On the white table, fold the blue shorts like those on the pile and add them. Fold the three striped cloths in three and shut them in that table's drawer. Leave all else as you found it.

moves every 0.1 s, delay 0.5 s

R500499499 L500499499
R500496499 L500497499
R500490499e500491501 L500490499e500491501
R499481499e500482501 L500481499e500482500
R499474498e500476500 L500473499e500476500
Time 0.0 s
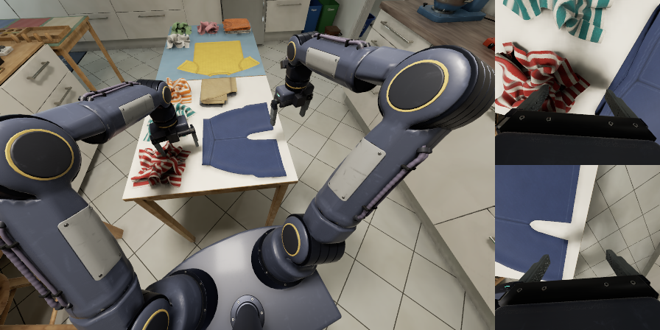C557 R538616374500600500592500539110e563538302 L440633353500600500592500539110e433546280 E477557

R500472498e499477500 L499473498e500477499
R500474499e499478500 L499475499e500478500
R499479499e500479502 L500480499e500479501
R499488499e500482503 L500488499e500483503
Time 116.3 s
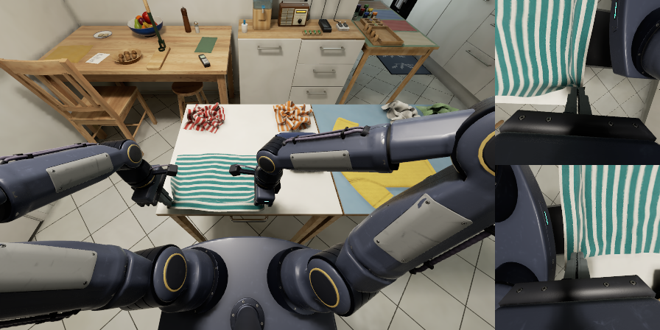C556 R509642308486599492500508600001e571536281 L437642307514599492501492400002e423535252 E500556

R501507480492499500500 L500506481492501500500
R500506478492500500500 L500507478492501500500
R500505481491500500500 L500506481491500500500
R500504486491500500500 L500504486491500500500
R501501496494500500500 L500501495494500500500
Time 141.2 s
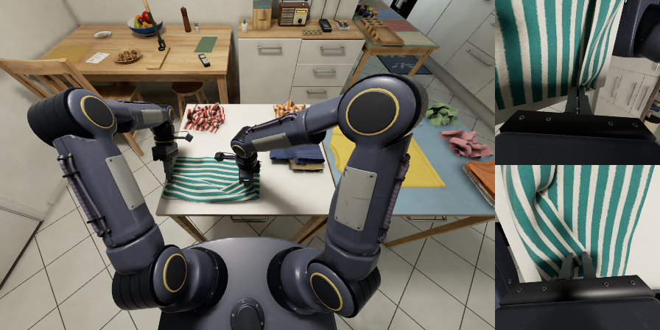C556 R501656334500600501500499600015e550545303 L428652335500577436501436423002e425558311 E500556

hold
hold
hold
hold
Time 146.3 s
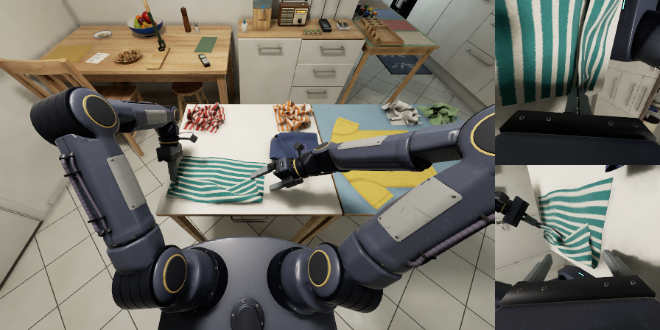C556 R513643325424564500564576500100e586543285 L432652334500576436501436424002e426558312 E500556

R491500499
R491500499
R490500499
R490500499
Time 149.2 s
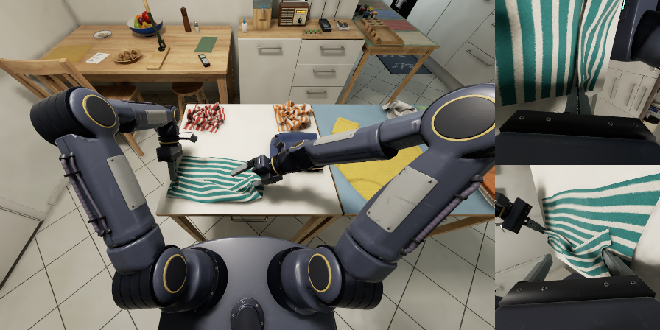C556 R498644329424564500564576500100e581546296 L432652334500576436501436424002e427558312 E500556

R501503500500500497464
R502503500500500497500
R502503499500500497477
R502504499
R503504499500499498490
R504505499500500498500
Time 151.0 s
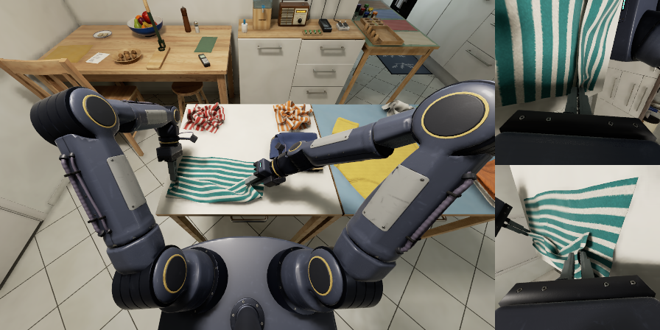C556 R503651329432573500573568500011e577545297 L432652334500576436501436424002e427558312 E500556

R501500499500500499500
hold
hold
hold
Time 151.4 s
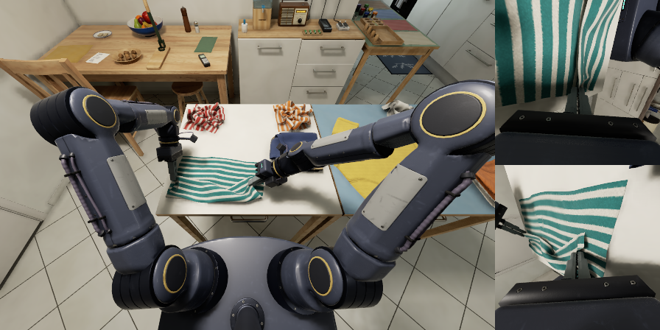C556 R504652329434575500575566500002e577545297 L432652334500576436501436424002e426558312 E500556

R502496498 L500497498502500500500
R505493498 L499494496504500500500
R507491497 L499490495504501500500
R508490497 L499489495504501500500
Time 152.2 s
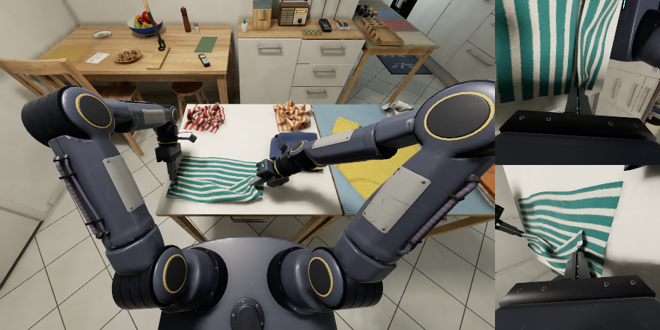C556 R506651329435576500576565500002e576544295 L431651333500579438501438421002e426556310 E500556

R512495496 L499492495504500500500
R513495497 L499492495504500500500
R512496497 L500493495504500500500
R510497498 L500495496504500500500
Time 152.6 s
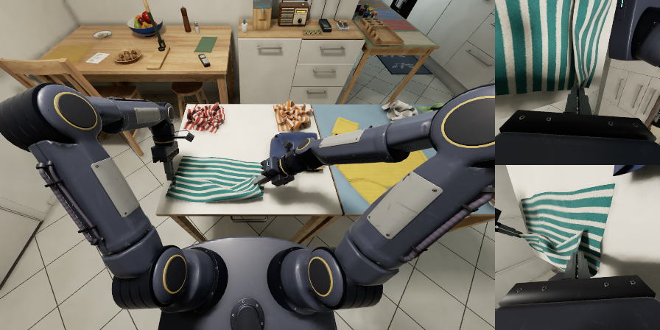C556 R510647328435576500576565500002e578542290 L431647332500582443500443418002e425551304 E500556

R506498498
hold
R500500499500500499500
hold
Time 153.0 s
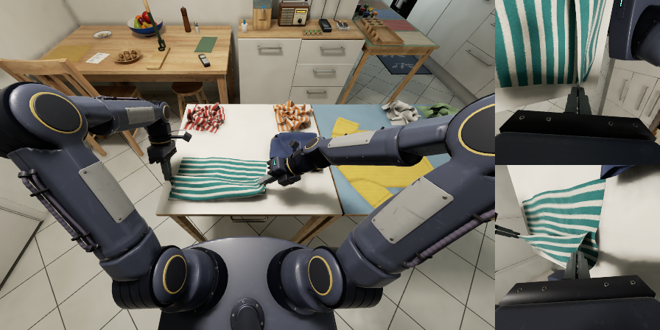C556 R514645327435576500576565500002e579540285 L431644330500585448500448415002e425547298 E500556

hold
R501499499
hold
hold
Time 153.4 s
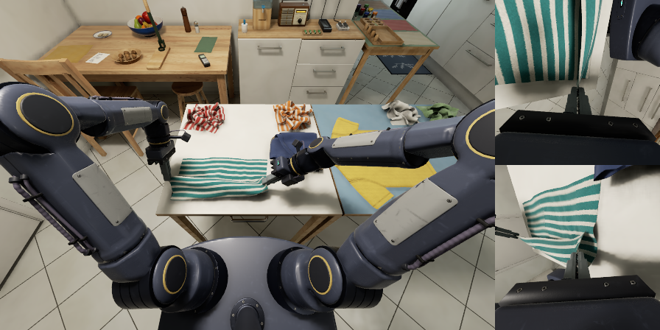C556 R516645327435576500576565500002e580540284 L431643329500587450500450413002e424546296 E500556

hold
hold
hold
hold
R502499502 L502500501499500500500
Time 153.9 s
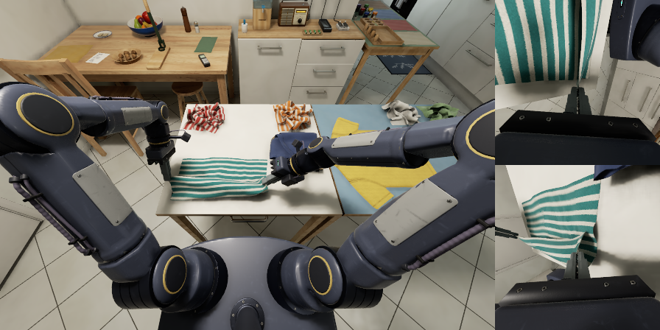C556 R516645327436577500577564500002e580540283 L431643329500587450500450413002e424546296 E500556

R504498506 L504501503498500500500
R506498508 L507502505497500500500
R507498508 L508502506497500500500
R506498507 L507502506497500500500
R504498504499499500500 L506503504497500500500
R503500500 L504504502497500500500
R502503497500500500500 L502505502497500500500
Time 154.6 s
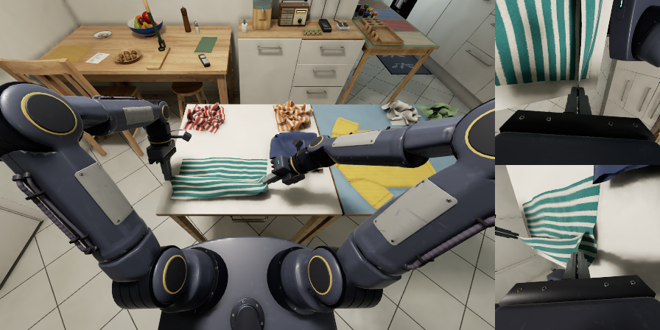C556 R517645328436577500577564500002e580540284 L431644330500586449500449414002e425547297 E500556

R501505493 L501506501497500500500
R500507491 L501507500496500500500
R501508490 L501507499496500500500
R501508490 L501507500497500500500
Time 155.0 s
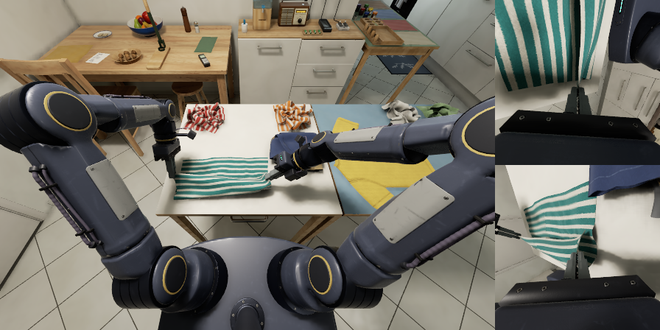C556 R519644331436577499577564500002e580540285 L434645333500583445500445417002e426549302 E500556

R501507491 L501507500498500500500
R500506491 L501506500498500500500
R500506491 L500506500
R500506491 L500505499499500500500
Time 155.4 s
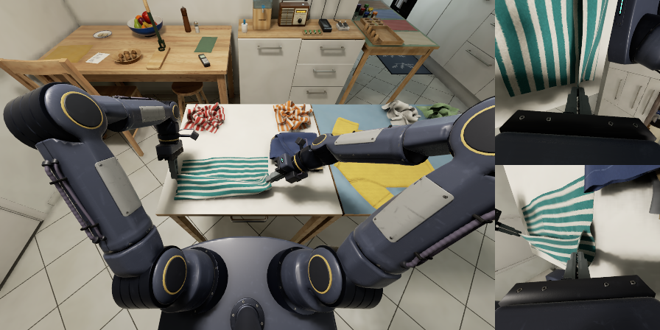C556 R520646329436577500577564500002e581541285 L435647333500581441500441419002e427552306 E500556

R500505492 L500505499498500500500
R500504494 L500504499
R500502496
L500500499
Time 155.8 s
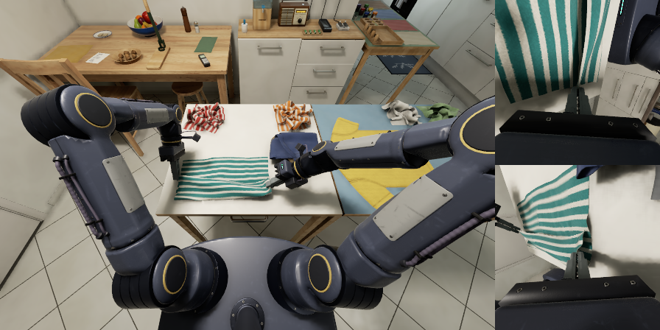C556 R520649326436577499577564500002e582541286 L435650334500578438500438422002e427555310 E500556

hold
hold
R500500502 L500499498
R500500506 L501499497
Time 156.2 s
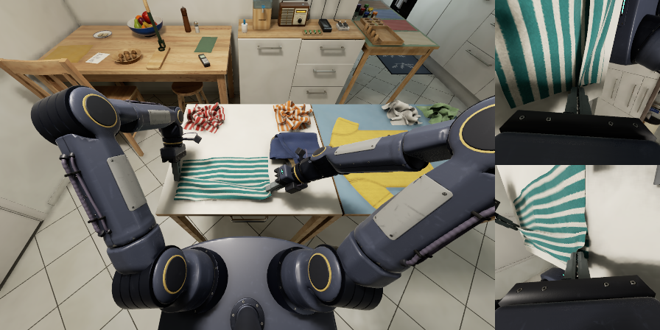C556 R520652323436577500577564500002e582542286 L435653334500577436500436423002e427557312 E500556

R500500508 L501499497499500500500
R500499507 L501499497
R500499505501500500500 L501499498
hold
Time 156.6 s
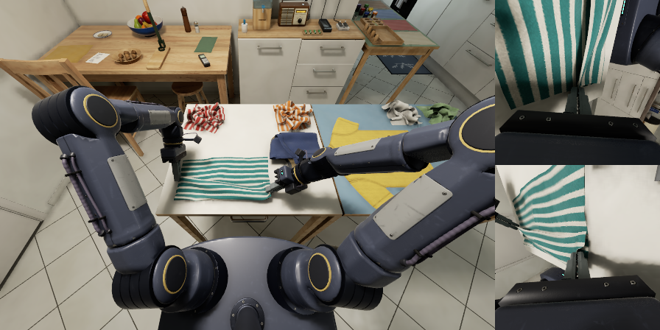C556 R520652323436577499577564500002e582542286 L435653334500577436500436423002e427557312 E500556

hold
hold
R500499499500500500510 L500499499500500500510
R500499499500500500509 L500498499500499500509
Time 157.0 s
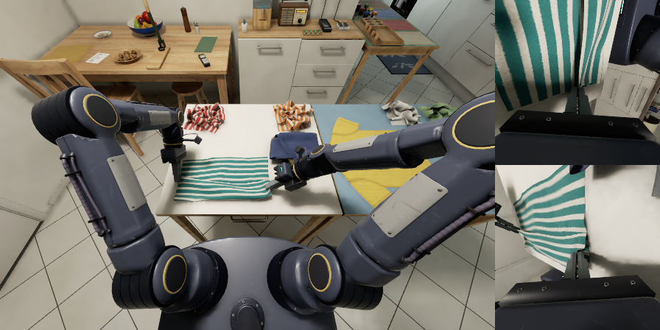C556 R520652326436577499577564500002e582543288 L436653333500576435500435424002e427557311 E500556

hold
R500499499500500500514 L499498499500500500514
hold
R501499499500500500508 L500498499501500501508
R503498499 L500497501
R506497499500500500505 L500497504501500500503
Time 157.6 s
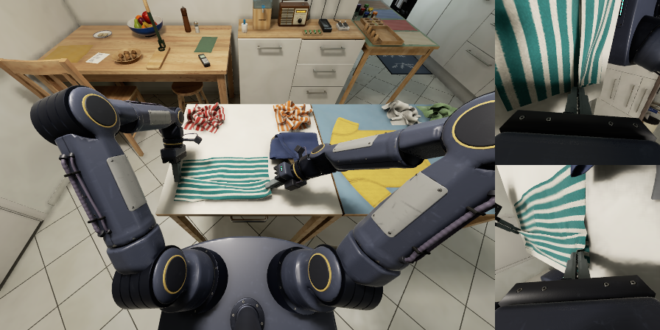C556 R520652326436577500577564500008e582543288 L436652333501576436500436424002e427557311 E500556

R508497499 L500497507502500500500
R510496499 L500496508502500500503
R510496499 L500495509502500500500
R508495500501499500504 L501496509502500500500
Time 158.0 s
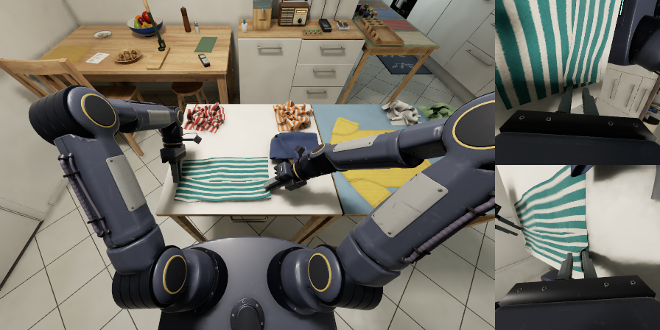C556 R520652326436577500577564500019e582543288 L436652333500577436501436423019e427556311 E500556

R504495500503493498500 L501497507504500499500
R501496500506487496500 L501497506506499499500
R499496501507484495500 L500496506508499499500
R499495504507483495500 L501496506508499499503
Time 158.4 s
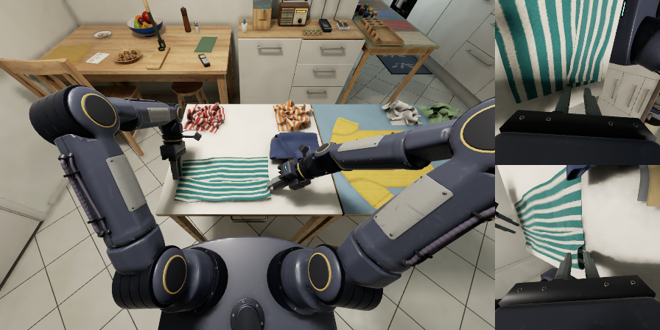C556 R524650326436577500577564500022e583542286 L436650336500578438501438422025e428556311 E500556

R499495506508483495500 L501497506508499498500
R498495507508483495503 L501497506508499498504
R497495509508483495500 L501496505508499499500
R497494511508483494500 L502496505508499499500
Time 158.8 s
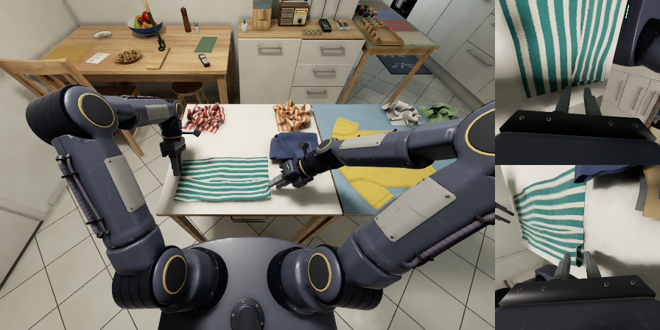C556 R525649326439579496578561513026e582541284 L436649339501582443501443418025e427556310 E500556

R498494512507484494500 L502497505508499498500
R497494512507483495500 L502496506508499498500
R497494513507483495500 L502496505508498499500
R497494514508483495500 L502496505508498499503
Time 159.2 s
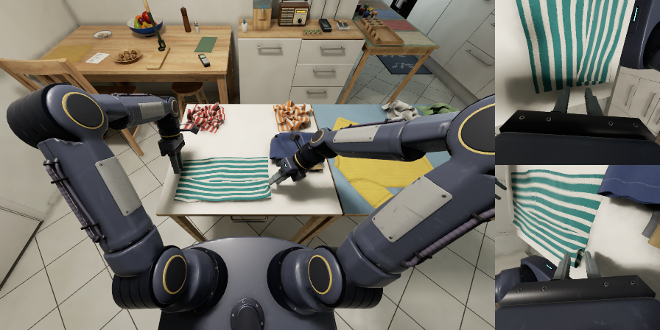C556 R525647329446584491576553538026e580541285 L436648342504588452501452412029e426553306 E500556

R496494514508484495503 L502496504508499499500
R496494515508483495500 L502497504508499498504
R496494516508483495500 L502496505508499498500
R496495515507483495500 L502496505507499499500
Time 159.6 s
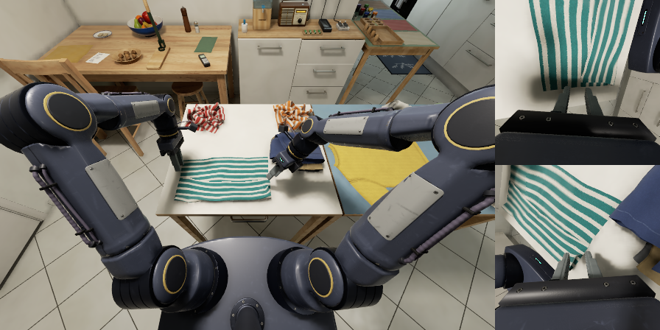C556 R523645334455589488567542561029e577541288 L437647345506593463501462407029e425550302 E500556

R497495514507484495500 L502496504507499499500
R497495514508483495500e489501507 L502497504508499499500
R497495514508483495500 L501497503508499498500
R497495513508483495503 L502497504508499498503
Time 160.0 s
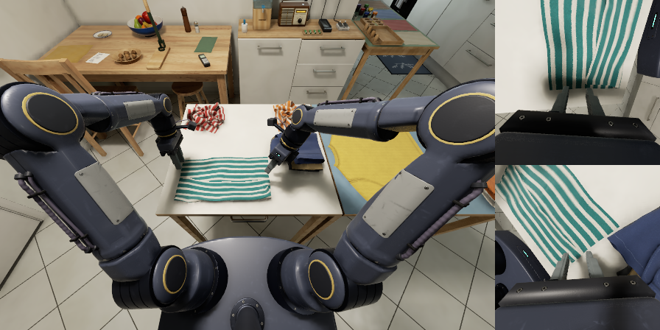C556 R522642341465593488553530579032e574542292 L438646347509596474503473404033e424547298 E500556

R498496512508484495500 L502497504508499499500
R498495511508484495500 L502497504508499499500
R498495510508483495500 L502497503508499499500
R499496508507484495500 L501497503508499499500
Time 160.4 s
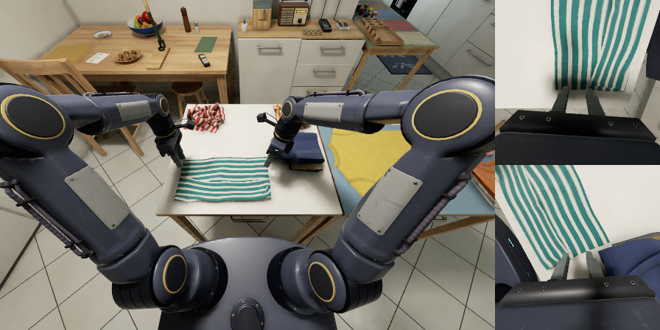C556 R520640347474596491534518592032e571542295 L439645349511598484504484401033e424545293 E500556

R500498504504490497500 L501498501505499499500
R500499501502496499500
hold
hold
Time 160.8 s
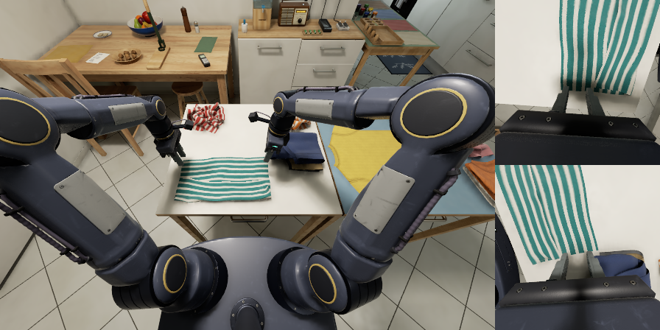C556 R519639353482598496512506599035e567543297 L439644351513599495505494400035e423543289 E500556

hold
hold
R500506500500500498500 L500503500500500502500
R499513502500500496500 L500508501500501504500
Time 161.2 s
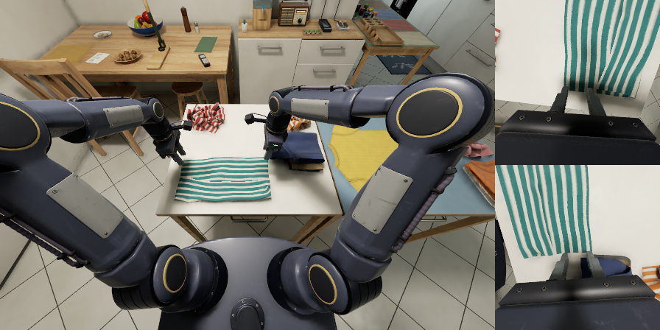C556 R519638354486599500499500600035e566543298 L439643352514599501506500400036e422542286 E500556

R497519503500500495500 L501513502500501505500
R497521504500500496500 L501514503500501505500
R496522504500500496500 L500515503500501505500
R497522505500500495500 L500515503500501505500
R497519504501499495500 L500513502500500505500
R498516503501499496500 L500510501500501505500
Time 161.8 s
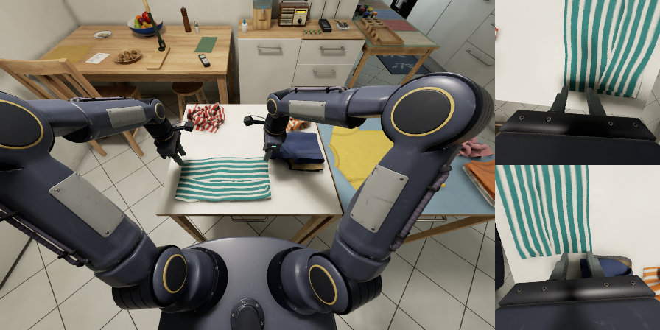C556 R519641355489599500499500600035e565544299 L439645352511599501506500400036e423542288 E500556

R499509501500500497500 L500505500
hold
hold
hold
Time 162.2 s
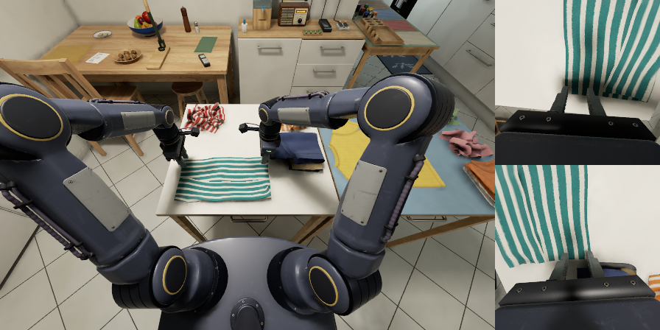C556 R517650357496600499499501600035e559547305 L439651353504600500504500400036e425544293 E500556

L501500499
R500501499 L501502499
R500503499 L500503499
R501505499 L500504499
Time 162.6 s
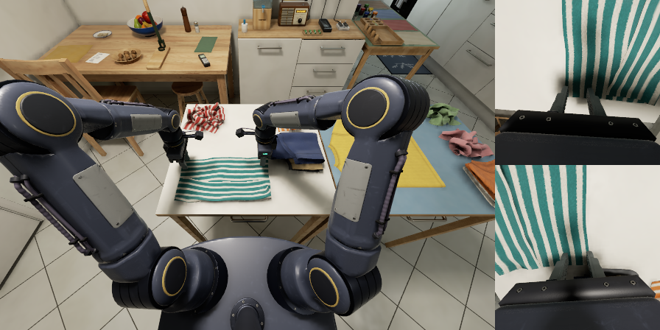C556 R517654358500600500499500600035e556549308 L439654354500600500503500400036e427545295 E500556

R501504499 L500504499
R501504499 L501504499
R500504499 L500504499
R500504499 L500504499
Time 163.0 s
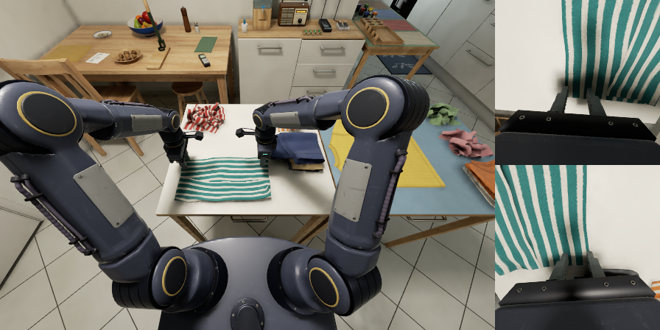C556 R517655358500600500499500600035e556549308 L439655354500600500503500400036e427545295 E500556

R500499499 L500499499
hold
hold
hold
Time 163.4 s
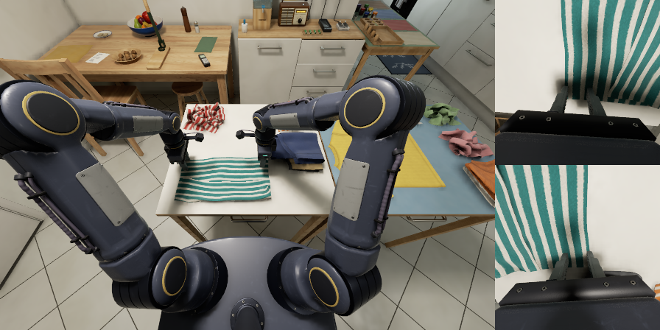C556 R517657358500600500499500600035e555550309 L439656354500600500503500400036e427546296 E500556

hold
hold
R501500499 L501500499
R501501499 L501501499
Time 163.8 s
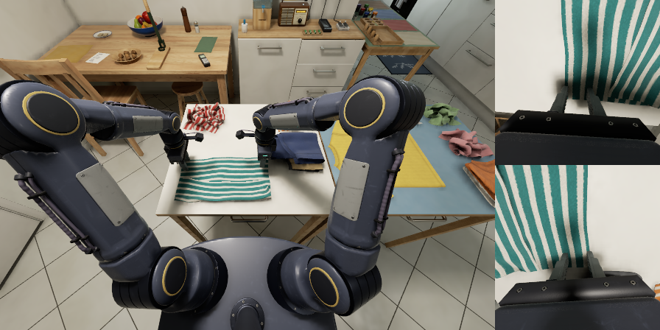C556 R517656358500600500499500600035e555550309 L439656354500600500503500400036e427546297 E500556

R501502500
hold
R500502499 L501502499
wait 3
R501502499500500500495 L501502499500500500495
R501502498 L501502497
R501502496500500500490 L501502496500500500490
R501502495 L501502495
R500502495500500500494 L500501495500500500494
R500502494 L500502494
R501502494500500500494 L500502495500500500494
R501502494 L500502495
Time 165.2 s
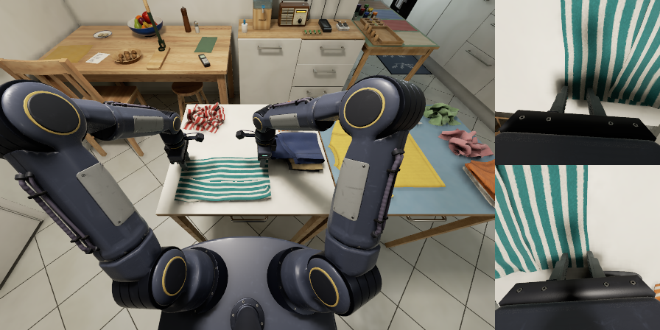C556 R517657358500600500499500600035e555550309 L439656354500600500503500400035e427546297 E500556

R501503495499500500493 L500502495500500500493
R501502495499500500493 L500501494500500500493
R501503496 L500502496500499500495
hold
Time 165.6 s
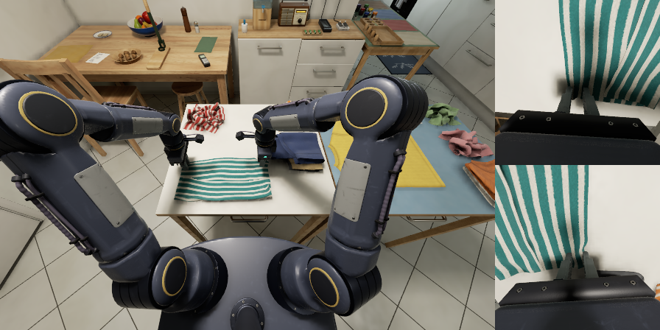C556 R516657357500600500499500600020e555549308 L439656353500600500503500400020e427545296 E500556

R502502497 L499502498499500500500
hold
R501503498500500500495
hold
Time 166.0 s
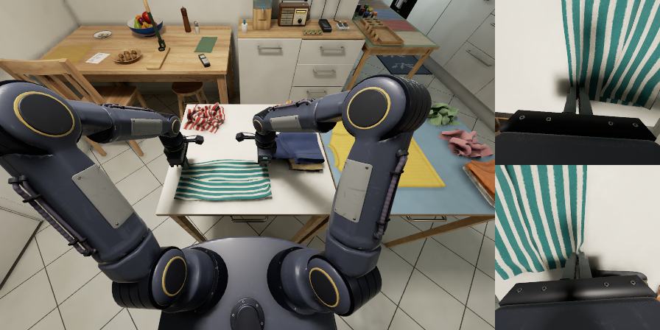C556 R517656355500600500499500600005e556549308 L440656351500600501503501400004e426544295 E500556

hold
hold
hold
hold
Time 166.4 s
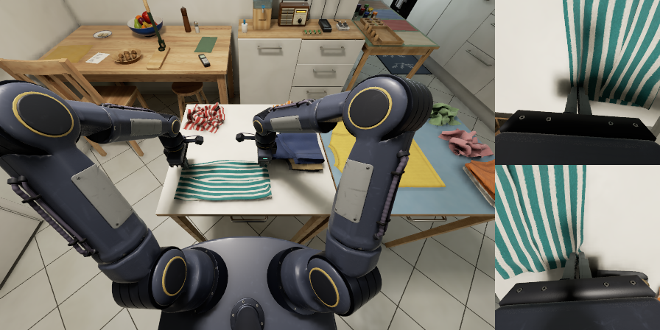C556 R517656355500600500499500600005e556548308 L440656351500600500503500400002e426544295 E500556

R501499497501500500500 L500498496501500501500
R501495495502500500500 L500494495503501501500
R501491493504500499500 L500490494504501500500
R501487492504501499500 L500487493504501500500
R500487492504501500500 L501486492504501500500
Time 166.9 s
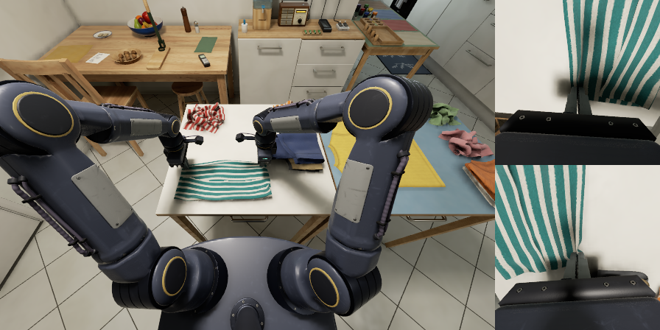C556 R516656355499600500499500600002e556548308 L439656351500600500503500400002e426545295 E500556

R501487491504500500500 L501487492505502500500
R501488489505500500500 L501488490505501500500
R500488487506500500500 L500488488506500500500
R500488485506500500500 L500488486506500500500
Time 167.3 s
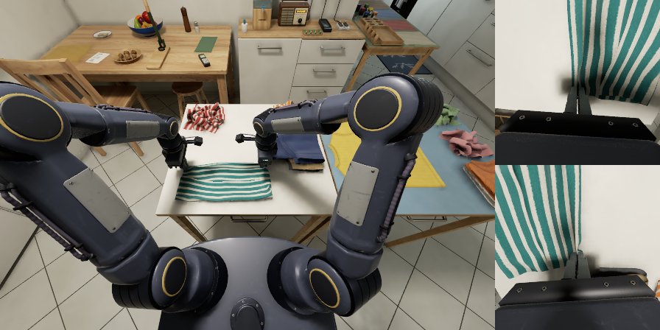C556 R517654353500600504499496600002e556546305 L440654349500600504502504400002e426543291 E500556

R500489483507500500500 L500489485507500500500
R501492483507500500500 L501491485507500501500
R501494484507500499500 L501494485507500501500
R501497485506500499500 L500497486506500500500
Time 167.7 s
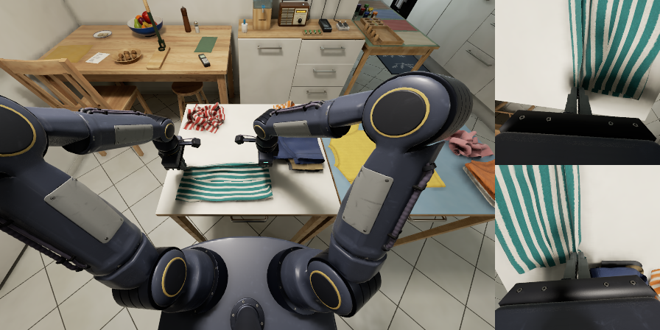C556 R517649349500599510500490599002e557542298 L440649346500599511501511401002e425539283 E500556

R500501486506500500500 L499501487506500500500
R500504487506500500500 L499504488506500500500
R500506487507500500500 L500506489507500500500
R500506487507500500500 L500506489507500500500
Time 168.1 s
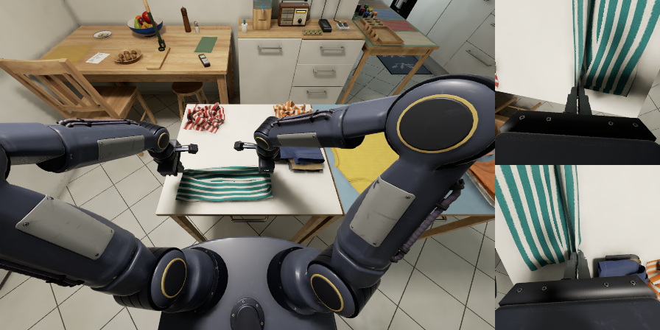C556 R517645343500598520500480598002e559538290 L440645340499598520500520402002e424536272 E500556

R500507487507500500500 L501507489507500500500
R501508487506500500500 L501507489506500500500
R501509487505500500500 L501509489505500500500
R501508488505500500500 L500508490505500500500
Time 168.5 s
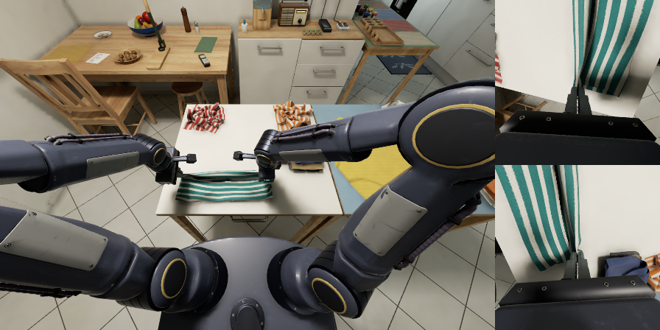C556 R517646338501596528499472596002e558535284 L439646335500596529500529404002e424535265 E500556

R500508490505500500500 L500508491505500500500
R500505493 L500504494
hold
L501499500
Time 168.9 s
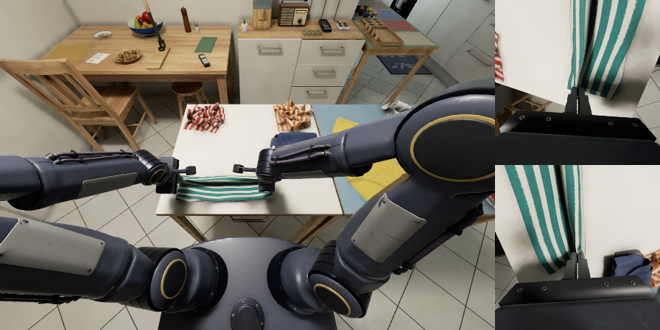C556 R517649333500593537499463593002e555534280 L440649331500593537500537407002e423535261 E500556

hold
hold
R500498497499500500500 L500499497499500500500
R500498494498500501500 L501498495498500500500
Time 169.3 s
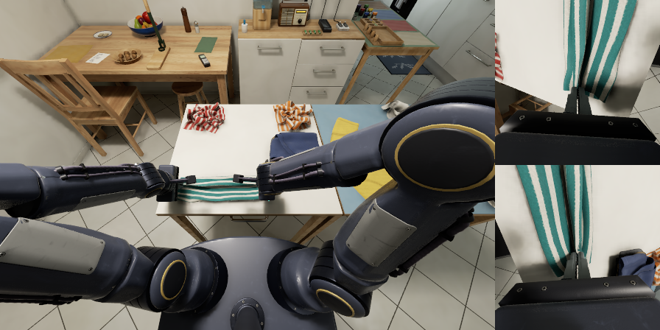C556 R517652329500591541499459591002e550533278 L440652328500591542500542409002e424535261 E500556

R500497493497500501500 L501498494497500500500
R501498493 L501498494497500500500
R500498495499500500500
R500499497
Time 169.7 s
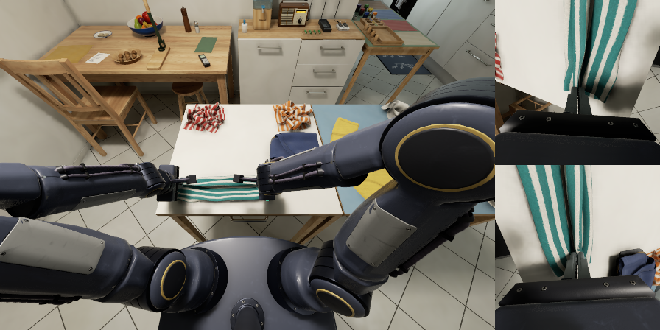C556 R517652329500591541499459591002e550533278 L440652328500591542500542409002e424535261 E500556

L500499499
hold
R500500499499500500510 L500499499499500500510
R501500498497501500508 L500499497497500500508
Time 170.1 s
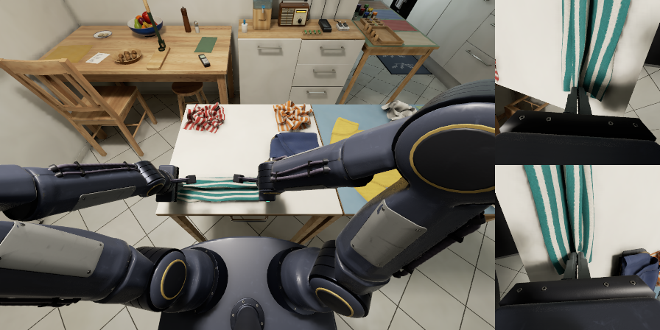C556 R517651327500592538500462592002e553533278 L440651326500593538500538407002e423535260 E500556

R501499496494501500518 L500499496494500500518
R501499494492500500500 L500499494492500500500
R500499492491500500520 L501498493491500500528
R500499492492500500500 L501498492492500500500
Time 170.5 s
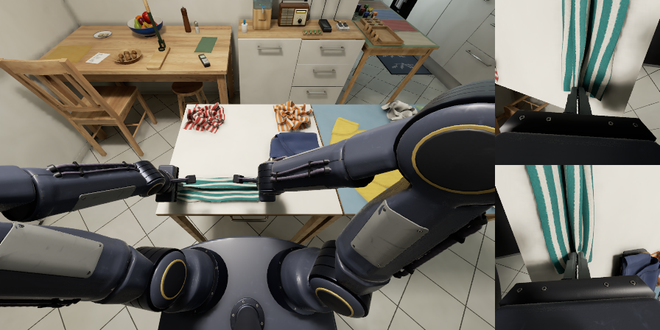C556 R516651327500593538500462593002e553533278 L440651326500593538500538407002e423535259 E500556

R500499490492500500521 L500498491492500500506
R501499487491500500500 L500499487491500500500
R501499484490500500503 L501499484490500500504
R500499481490500500500 L501499481490500500500
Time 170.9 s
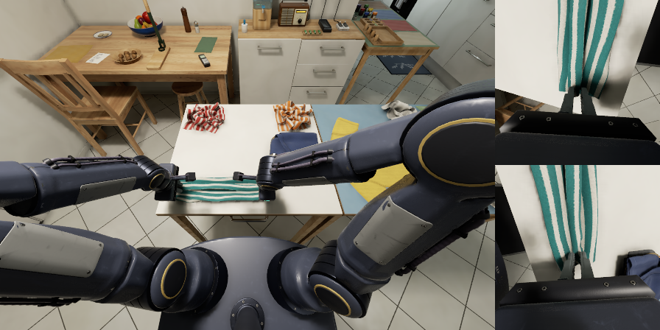C556 R517651325500596530500470596010e556533279 L440651325500596529501529404020e423535260 E500556

R500499479490500500504 L500499479490500500503
R500499481490500500500 L500499481490500500500
R501498485491500500500 L500498485491500500500
R501492493493500500500 L501492492493500500500
